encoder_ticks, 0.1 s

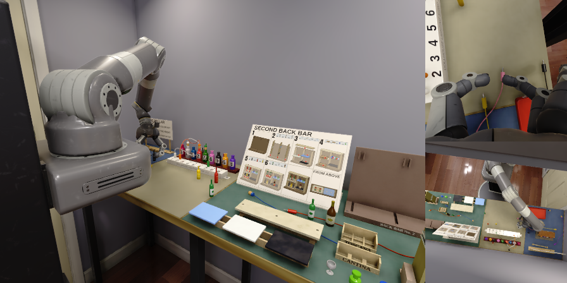R joints -32 65 31 71 -69 102 -140, 455 380 937, -15 -50 -85, -99 7 13, 23, tips 0 -24 158, 30 125 157, 0 22 160, -30 125 157. Torso joints 861. Base. Camera -106 -501 1275, 73 64 -25, 66 -75 1
1680,2786,2400,2854,1259,3214,458,23,0,-24,158,30,125,157,0,22,160,-30,125,157,861,0,0,2048

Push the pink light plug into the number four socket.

1600,2820,2347,2808,1209,3309,379,24,0,-25,158,30,124,157,0,22,160,-30,125,157,861,0,0,2048
